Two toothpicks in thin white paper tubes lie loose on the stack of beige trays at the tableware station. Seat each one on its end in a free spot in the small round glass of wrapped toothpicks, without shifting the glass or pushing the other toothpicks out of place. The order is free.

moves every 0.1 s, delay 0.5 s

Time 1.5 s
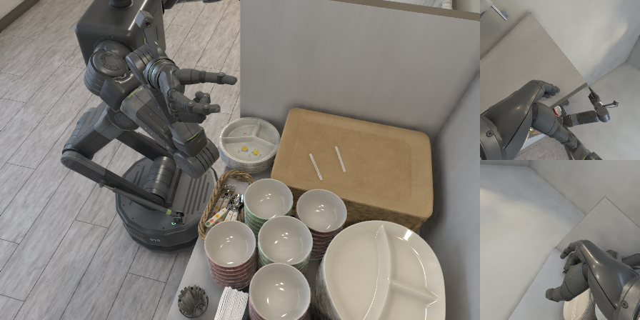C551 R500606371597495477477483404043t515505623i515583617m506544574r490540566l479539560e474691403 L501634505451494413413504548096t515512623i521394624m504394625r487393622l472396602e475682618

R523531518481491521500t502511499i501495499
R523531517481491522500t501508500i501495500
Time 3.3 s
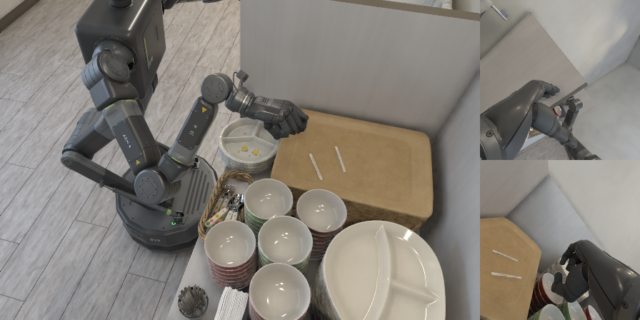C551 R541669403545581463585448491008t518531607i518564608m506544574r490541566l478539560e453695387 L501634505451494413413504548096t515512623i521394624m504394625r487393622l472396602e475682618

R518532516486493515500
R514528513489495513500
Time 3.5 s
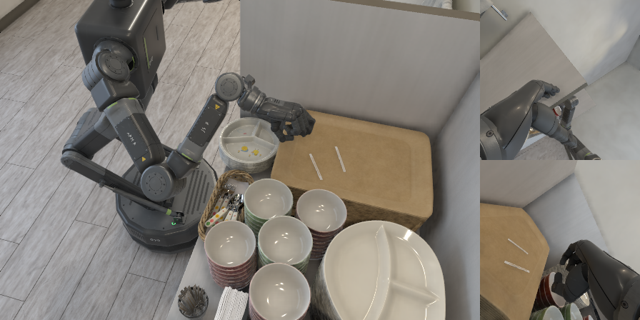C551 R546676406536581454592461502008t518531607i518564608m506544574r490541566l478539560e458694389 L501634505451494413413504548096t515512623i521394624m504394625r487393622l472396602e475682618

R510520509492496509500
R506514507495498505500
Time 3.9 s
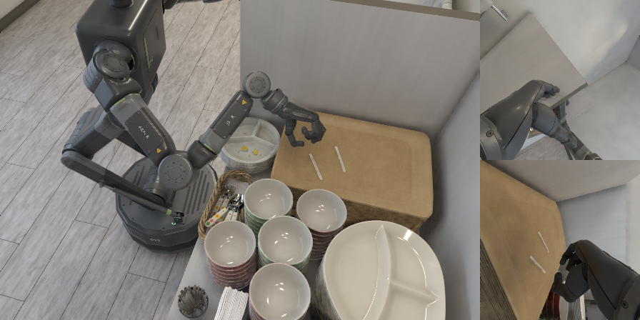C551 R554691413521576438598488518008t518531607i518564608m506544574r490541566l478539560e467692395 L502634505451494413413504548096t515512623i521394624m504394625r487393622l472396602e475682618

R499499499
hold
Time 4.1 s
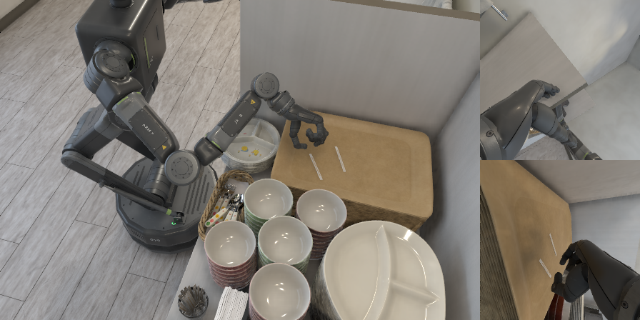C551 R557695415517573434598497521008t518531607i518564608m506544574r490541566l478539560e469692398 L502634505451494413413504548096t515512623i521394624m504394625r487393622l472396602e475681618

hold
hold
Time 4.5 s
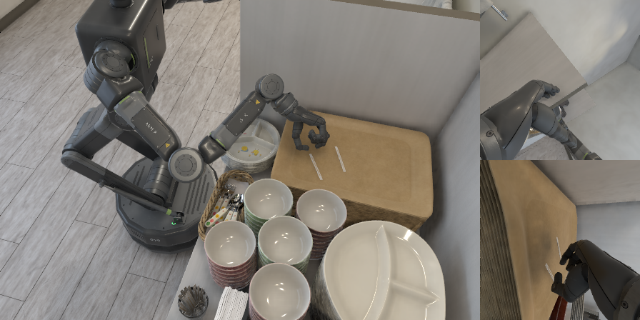C551 R558697416516572432597500522008t518531607i518564608m506544574r490541566l478539560e470692399 L501634505451494413413504548096t515512623i521394624m504394625r487393622l472396602e475681618

hold
hold
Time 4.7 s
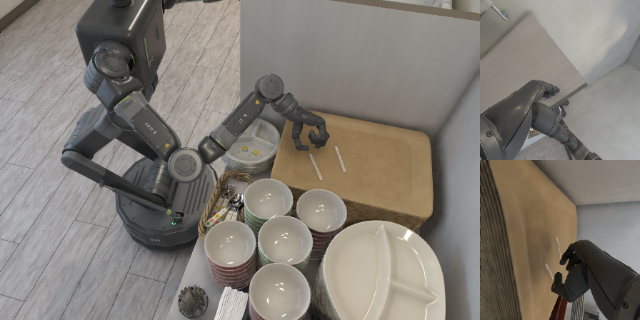C551 R557697416516572433597499522008t518531607i518564608m506544574r490541566l478539560e470692399 L502634505451494413413504548096t515512623i521394624m504394625r487393622l472396602e475681618

hold
R500504499
R500509499
R500512500
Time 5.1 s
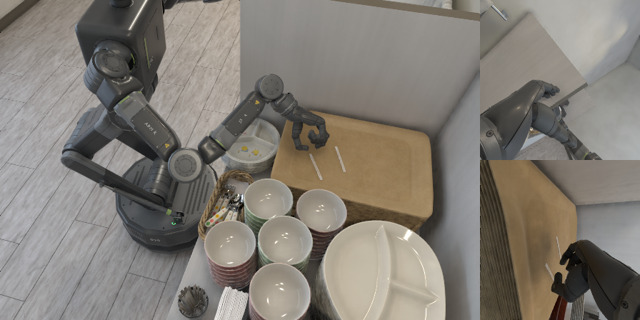C551 R557697416516572433597499522008t518531607i518564608m506544574r490541566l478539560e470692399 L502634505451494413413504548096t515512623i521394624m504394625r487393622l472396602e475682618

R500510500
R500509500
R499508500
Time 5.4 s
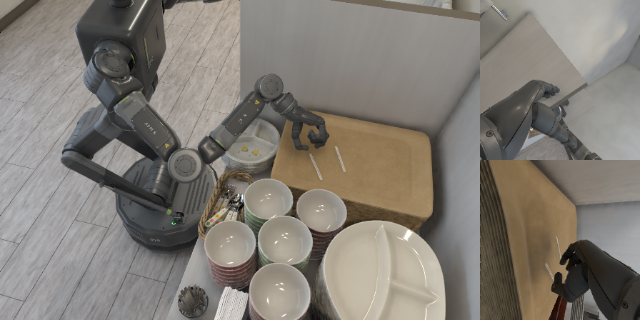C551 R557698416516572433597499522008t518531607i518564608m506544574r490541566l478539560e470693399 L502634505451494413413504548096t515512623i521394624m504394625r487393622l472396602e475682618

R499506500
R499504499
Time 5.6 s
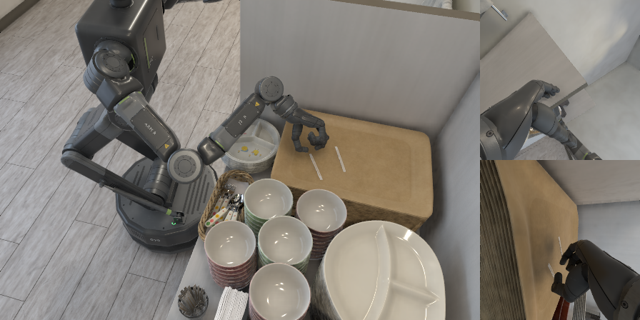C551 R558700416516572433597499522008t518531607i518564608m506544574r490541566l478539560e469694399 L502634505451494413413504548096t515512623i521394624m504394625r487393622l472396602e475682618

hold
hold
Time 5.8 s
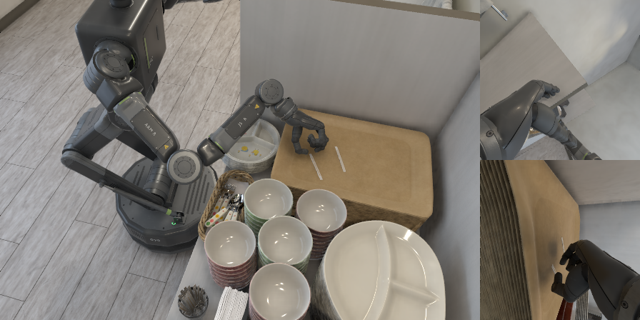C551 R558702416516572433597499522008t518531607i518564608m506544574r490541566l478539560e469694399 L502634505451494413413504548096t515512623i521394624m504394625r487393622l472396602e475682618

R499499500
hold
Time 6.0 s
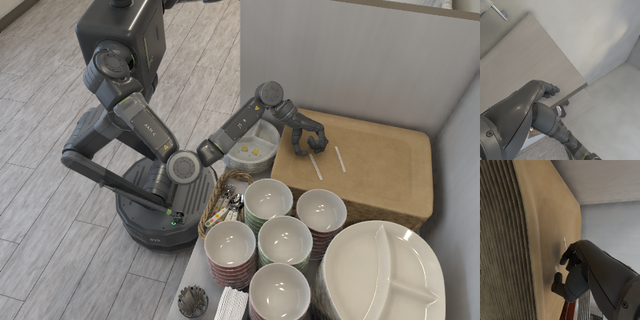C551 R558704416516572433597499522008t518531607i518564608m506544574r490541566l478539560e468695399 L502634505451494413413504548096t515512623i521394624m504394625r487393622l472396602e475682618

hold
Rt500505500i500495501
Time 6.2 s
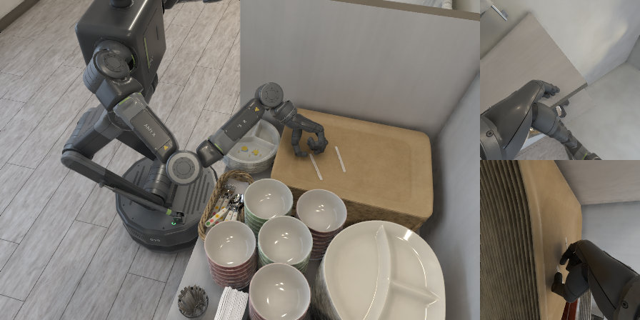C551 R558705416516572433597499522008t517531607i518564608m506544574r490541566l478539560e468695399 L502634505451494413413504548096t515512623i521394624m504394625r487393622l472396602e475682618

hold
Ri500495500
Ri501494500
Ri501494500
Rt500501500i501494500
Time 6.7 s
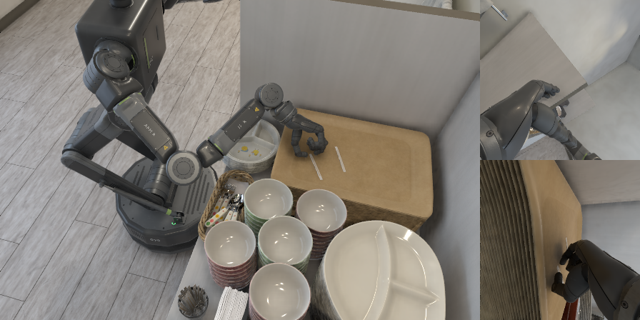C551 R558705416516572433597499522008t517531607i518564608m506544574r490541566l478539560e468695399 L502634505451494413413504548096t515512623i521394624m504394625r487393622l472396602e475682618

Rt500502500i500495499
Rt500503500
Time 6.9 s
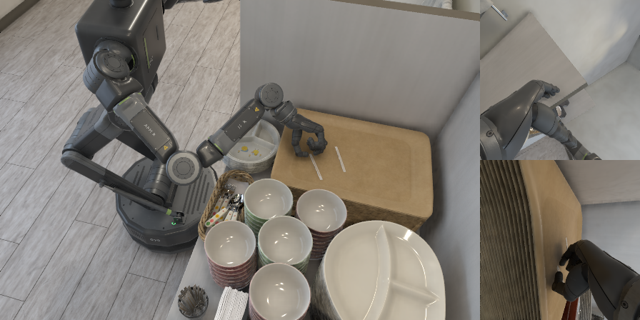C551 R558705416516572433597499522002t517535607i518560609m506543574r490541566l478539560e468695399 L502634505451494413413504548096t515512623i521394624m504394625r487393622l472396602e475682618

Rt500503500
R499500499t500500499m500500499r500500499l500500499
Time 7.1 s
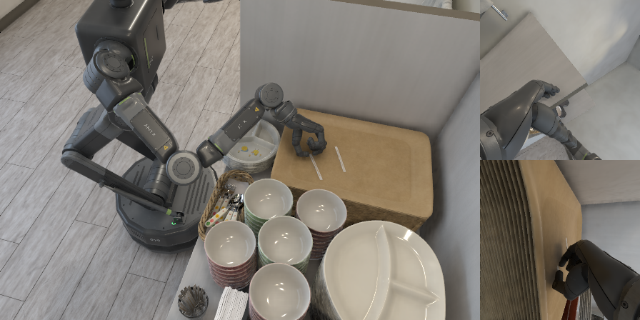C551 R558705416516572433597499522000t517536607i519557608m506543574r490541566l478539560e468695399 L502634505451494413413504548096t515512623i521394624m504394625r487393622l472396602e475682618

Rm500500498r500500498l501500498
R499501499m500500497r500500497
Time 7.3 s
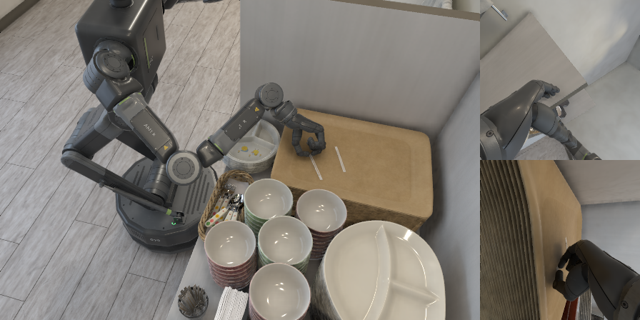C551 R558705416516572433597499522000t517536607i519554608m506543574r490541566l478539560e468695399 L502634505451494413413504548096t515512623i521394624m504394625r487393622l472396602e475682618

Rt501502499i501497499l500500498
R499500500m500500498
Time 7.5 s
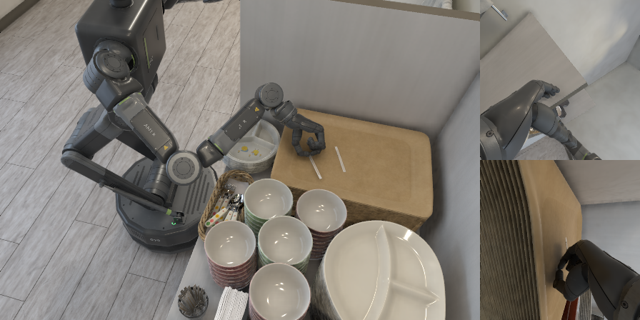C551 R558705416516572433597499522000t517537607i519553608m506543574r490541566l478539560e468695399 L502634505451494413413504548096t515512623i521394624m504394625r487393622l472396602e475682618

Rr500500499
Rt500502499i500498499
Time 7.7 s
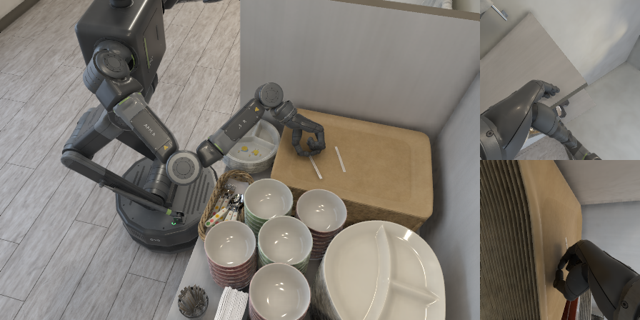C551 R558705416516572433597499522000t517537607i519553608m506543574r490541566l478539559e468695399 L502634505451494413413504548096t515512623i521394624m504394625r487393622l472396602e475682618

R499501500499499500500
hold
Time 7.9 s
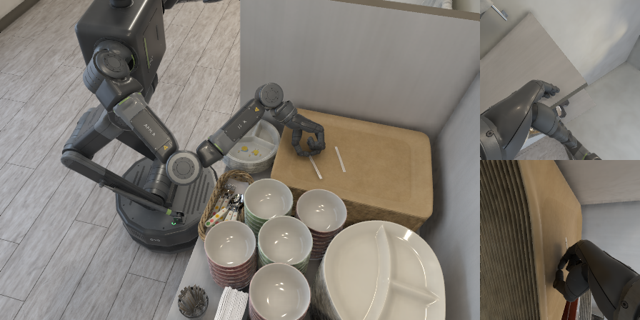C551 R558705416516572433597499522000t517536607i519552608m506543572r490541564l479539558e468695399 L502634505451494413413504548096t515512623i521394624m504394625r487393622l472396602e475682618

R498500499
hold
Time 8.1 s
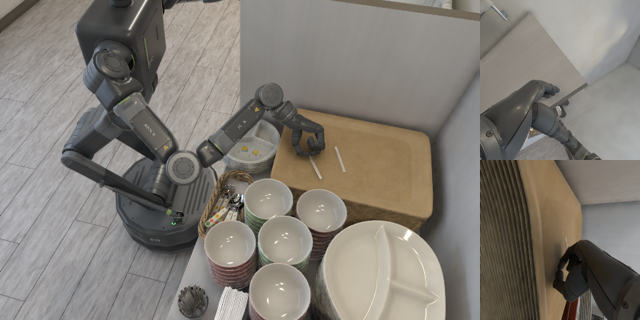C551 R558705416516572433597499522000t518536607i520552608m506543571r490540563l478539557e468695399 L502634505451494413413504548096t515512623i521394624m504394625r487393622l472396602e475682618

hold
hold
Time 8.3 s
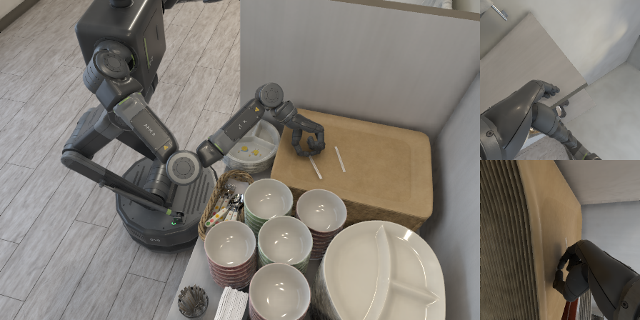C551 R558705416516572432597499523000t517536607i519552608m506543570r490540563l478539557e468695399 L502634505451494413413504548096t515512623i521394624m504394625r487393622l472396602e475682618

R499496500
R499492500
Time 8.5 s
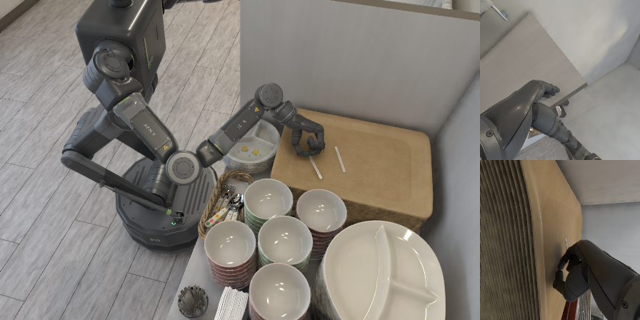C551 R558705416517572432597499523000t517536607i519552608m506543570r490540563l478539557e468695399 L502634505451494413413504548096t515512623i521394624m504394625r487393622l472396602e475682618

R499485500
R499480500m500500501
R499477500
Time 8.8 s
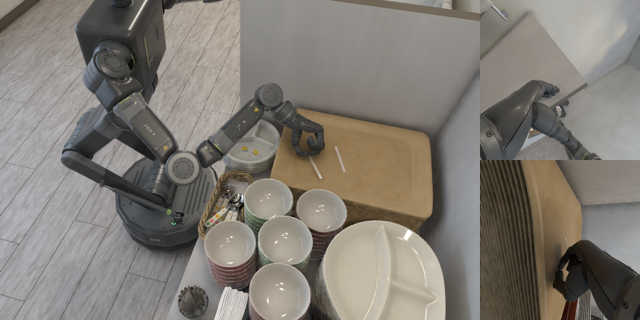C551 R558705416517572432597499523000t517536607i519552608m506543570r490540563l478539557e468695399 L502634505451494413413504548096t515512623i521394624m504394625r487393622l472396602e475682618

R499476500
R499484500
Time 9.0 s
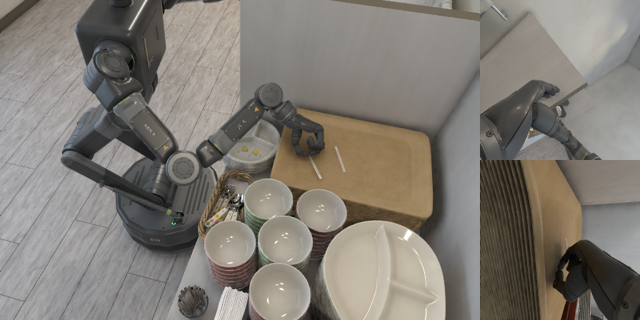C551 R558704416516572432597500523000t517536607i519552608m506543570r490540563l478539557e468695399 L502634505451494413413504548096t515512623i521394624m504394625r487393622l472396602e475682618

hold
hold
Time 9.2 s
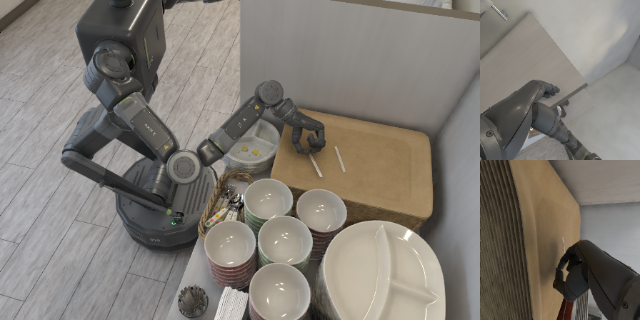C551 R558700416516572432597500523000t517536607i519552608m506543570r490540563l478539557e469694399 L502634505451494413413504548096t515512623i521394624m504394625r487393622l472396602e475682618

hold
R497492497501501500500
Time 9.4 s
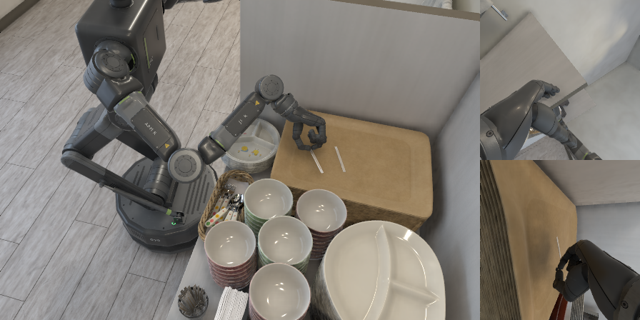C551 R558696416517571432597499523000t517536607i519552608m506543571r490540563l478539557e471692399 L502634505451494413413504548096t515512623i521394624m504394625r487393622l472396602e475682618

R493486493501502499500
R487479486503505495500
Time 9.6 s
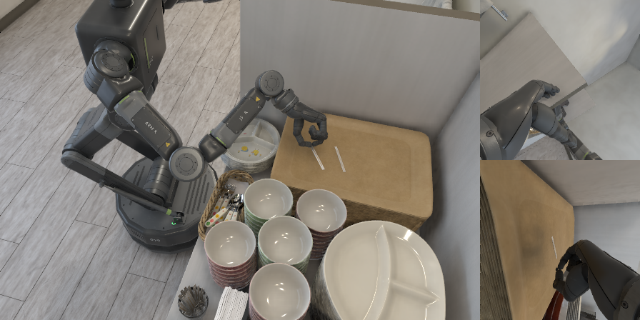C551 R558694416517572432597499523000t517536607i519552608m506543571r490540563l478539557e471691399 L502634505451494413413504548096t515512623i521394624m504394625r487393622l472396602e475682618

R481478479505509492500
R473476471507514489500
R467477464509517487500
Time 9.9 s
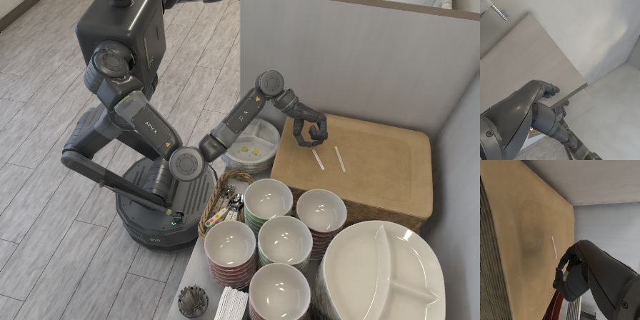C551 R557693416516572432597500523000t517536607i519552608m506543571r490540563l478539557e471691399 L502634505451494413413504548096t515512623i521394624m504394625r487393622l472396602e475682618

R465479461510519485500
R464482460510520484500
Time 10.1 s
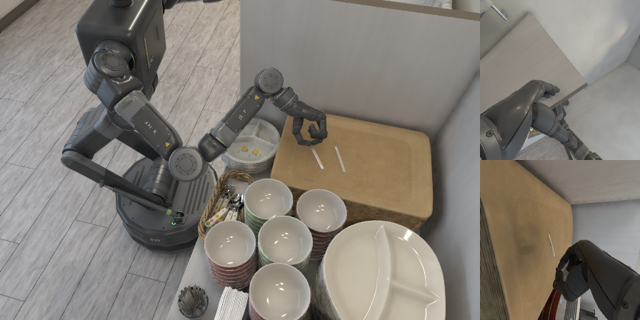C551 R555689413516572433598497520000t517536607i519552608m506543571r490540563l478539557e470690397 L502634505451494413413504548096t515512623i521394624m504394625r487393622l472396602e475682618

R464485460511521484500
R465486461511521484500e470503482
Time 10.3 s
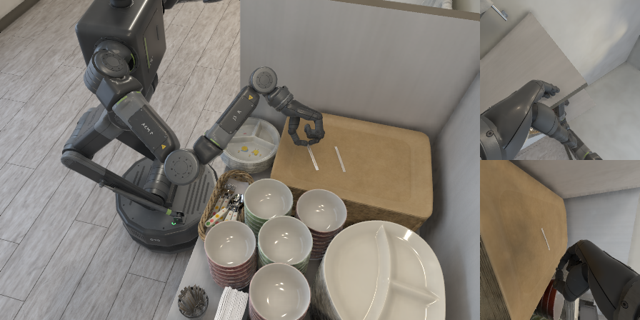C551 R550685408516575435599489511000t517536607i519552608m506543571r490540563l478539557e467690394 L502634505451494413413504548096t515512623i521394624m504394625r487393622l472396602e475682618

R466488461511521484500
R466489461511521484500
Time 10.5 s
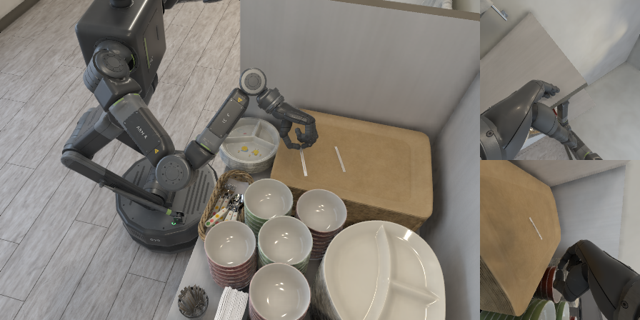C551 R544681400516578439597478497000t517536607i519552608m506543571r490540563l478539557e462691390 L501634505451494413413504548096t515512623i521394624m504394625r487393622l472396602e475682618

R467490462511521483500
R467490462510521483500
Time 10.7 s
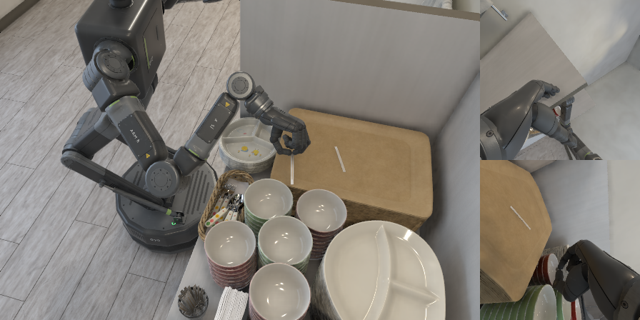C551 R536678392516580443593468481000t517536607i519552608m506543571r490540563l478539557e456692386 L502634505451494413413504548096t515512623i521394624m504394625r487393622l472396602e475682618

R468492462511521484500
R468494462511522484500
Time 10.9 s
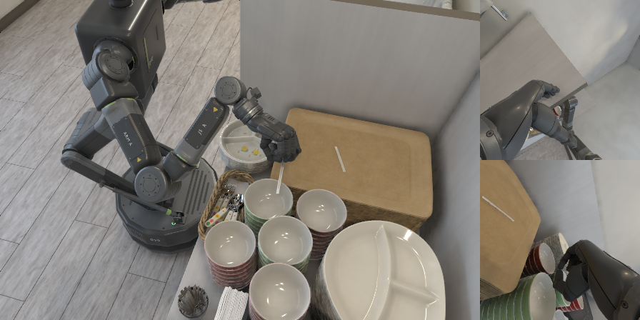C551 R530675384518583447585460465000t517536607i519552608m506543571r490540563l478539557e449692383 L501634505451494413413504548096t515512623i521394624m504394625r487393622l472396602e475682618

R468495462511522483500
R469496463511521483500
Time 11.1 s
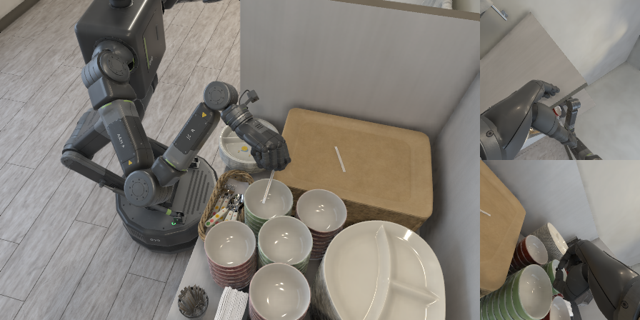C551 R523674376520585451573454450000t517536607i519552608m506543571r490540563l478539557e444694381 L501634505451494413413504548096t515512623i521394624m504394625r487393622l472396602e475682618

R469497463511521484500
R469499462511522484500
